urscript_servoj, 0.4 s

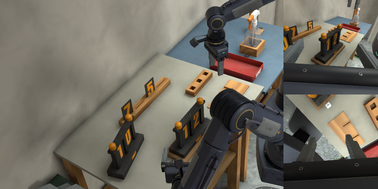R joints -68 21 -48 106 -3 67 161, 372 -92 265, 0 0 -100, 66 -75 0, 60. L joints 33 31 -27 99 56 106 28, 373 334 240, 29 -95 -12, -96 -29 0, 110. Torso joints 577. Base. Camera 56 1143 1259, 36 -67 -65, -92 -37 -13
servoj([-1.1843, 0.3712, -0.8367, 1.8546, -0.0555, 1.1621, 2.8112]) # right
rq_move(115) # right
servoj([0.5685, 0.5358, -0.4773, 1.7284, 0.9766, 1.8571, 0.4920]) # left
rq_move(0) # left
set_torso([0.577])
set_base([0.000, 0.000, 0.0000])

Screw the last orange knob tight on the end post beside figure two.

halt
